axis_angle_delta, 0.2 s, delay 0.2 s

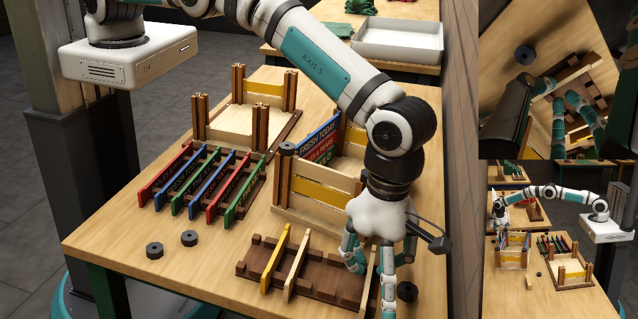R 732 -299 62, 0 0 -100, -100 0 0, 20, tips 0 -18 147, 112 -36 130, 11 15 147, -10 15 147, -108 -35 133. Base. Camera 722 -842 558, -32 80 -51, 93 38 0

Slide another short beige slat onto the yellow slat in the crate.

position: 0.1 0.0 -2.5; rotation: -0.36 -0.93 0.01 0.1; gripper: 1.0; thumb: 0.0 0.5 0.0; index: 0.0 0.0 0.0; middle: -0.3 -0.5 0.0; ring: 0.3 -0.4 0.0; little: -0.4 -0.1 -0.4
base: 0.0 0.0 0.0
